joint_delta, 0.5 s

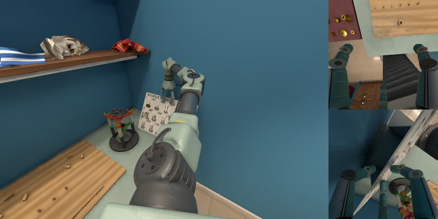R joints 62 110 -64 49 -121 117 17, 79 -824 253, 0 0 -100, 42 91 0, 39, tips 0 -28 147, 24 14 146, -24 14 147. L joints 111 9 -89 90 -108 115 -46, 451 -29 325, 0 0 -100, 0 -100 0, 142, tips 0 82 147, 71 -41 147, -71 -41 147. Torso joints 379. Base. Head -84 32. Camera 33 -93 635, 9 -84 -53, -99 -10 0

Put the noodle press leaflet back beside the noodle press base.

R501500498501501499501487t500509500i495497500m506496500 B500500500
